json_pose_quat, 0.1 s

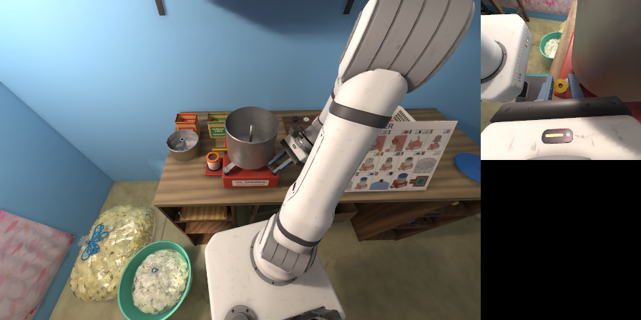R 329 -84 149, -8 71 -70, 99 11 0, 29. Base. Camera -6 133 689, 59 -15 -80, -24 -97 0
{"arm": {"position": [0.329, -0.084, 0.149], "rotation": [0.291, -0.614, -0.687, -0.259], "gripper": 0.029}, "base": [0.000, 0.000, 0.000]}

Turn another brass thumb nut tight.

{"arm": {"position": [0.325, -0.090, 0.148], "rotation": [0.289, -0.615, -0.685, -0.262], "gripper": 0.028}}
